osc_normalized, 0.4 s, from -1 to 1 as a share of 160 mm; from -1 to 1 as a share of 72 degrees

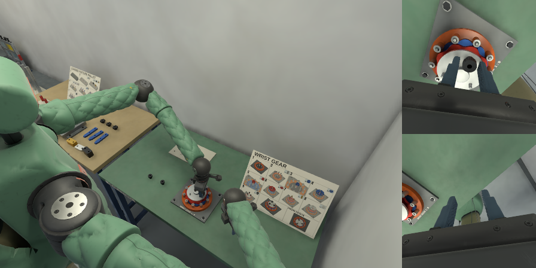R 530 -398 182, 0 0 -100, -33 -94 0, 48. L 597 -145 99, 0 0 -100, -89 -46 0, 34. Base. Camera 122 -678 1159, 50 55 -67, 73 -69 -3

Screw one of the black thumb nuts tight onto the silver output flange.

[-0.002, 0.000, 0.001, 0.000, 0.000, 0.000, 0.13, -0.002, 0.001, -0.001, 0.000, 0.000, 0.079, 0.37, 0.000, 0.000, 0.000]
